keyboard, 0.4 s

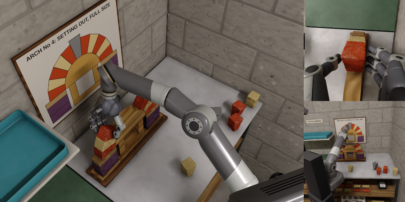R -196 1104 746, -10 94 -32, -81 11 57, 66, tips 0 -46 176, 30 43 178, 0 43 178, -30 44 178. Base. Camera 1376, 0 77 64, 100 1 0

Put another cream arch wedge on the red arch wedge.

> d2 r38 w2
